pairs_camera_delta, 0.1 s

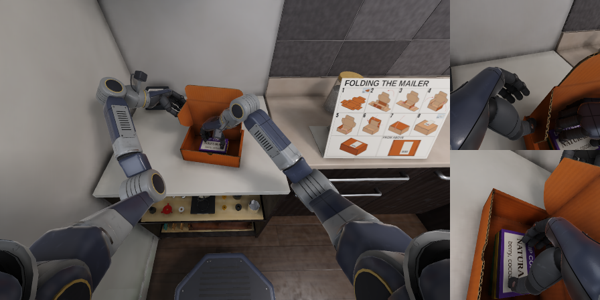R -48 -32 670, -1 62 78, -84 -43 34, 63, tips 15 5 124, 21 83 125, 4 84 125, -12 87 122, -27 89 109. L -162 -152 649, 71 52 48, -15 77 -62, 40, tips 12 -21 124, 21 -76 125, 4 -76 125, -13 -77 121, -28 -79 109. Base. Camera 554, 0 -63 -78

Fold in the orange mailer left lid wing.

R: position x=+1 y=+10 z=+11 rotation rx=+0.0 ry=-0.4 rz=+0.3 grip=-1 thumb thumb_x=+0 thumb_y=+4 thumb_z=+1 index index_x=+0 index_y=+2 index_z=+0 middle middle_x=+0 middle_y=+2 middle_z=+1 ring ring_x=+0 ring_y=+0 ring_z=+0 little little_x=+0 little_y=+0 little_z=+0 | L: position x=+21 y=-1 z=-9 rotation rx=-0.3 ry=+0.3 rz=+0.1 grip=+7 thumb thumb_x=+4 thumb_y=+6 thumb_z=+0 index index_x=+0 index_y=+0 index_z=+0 middle middle_x=-1 middle_y=+0 middle_z=+0 ring ring_x=+0 ring_y=+0 ring_z=+0 little little_x=+0 little_y=-1 little_z=+0 | base forward=+0 left=+0 turn_left=+0.0
